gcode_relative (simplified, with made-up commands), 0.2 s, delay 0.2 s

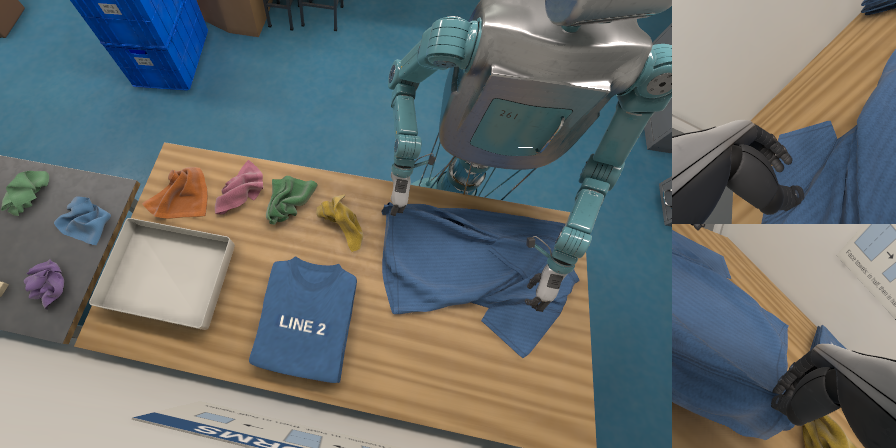R 290 -266 880, 0 0 -100, 100 0 0, 0, tips 15 43 122, 21 56 124, 4 57 124. L 497 171 875, -1 0 -100, -100 -1 1, 31, tips 15 -24 124, 21 -70 125, 4 -70 125. Base. Camera 816 -358 1982, -36 -8 -93, -20 98 -1

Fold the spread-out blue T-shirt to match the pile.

T1 G91 G1 X0.0 Y0.0 Z0.0 A0.0 B0.0 C0.0 S0.4
T2 G91 G1 X22.1 Y-12.8 Z-8.7 A0.0 B0.0 C0.0 S31.5
